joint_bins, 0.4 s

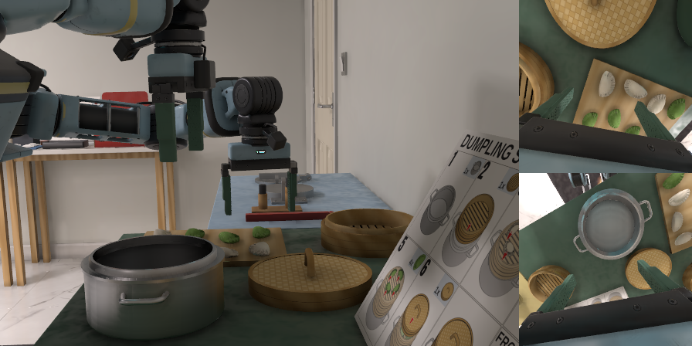R joints 141 12 -90 81 -71 97 -111, 516 -20 251, 0 0 -100, 0 100 0, 110. L joints 104 45 -64 91 79 -105 -28, 560 293 102, 0 0 -100, -94 -34 0, 110. Torso joints 365. Base. Camera 760 -767 335, -18 97 -15, 98 18 -2

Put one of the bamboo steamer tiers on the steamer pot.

119 139 122 126 119 123 121 223 118 129 126 129 122 138 127 153 128 128 128 128
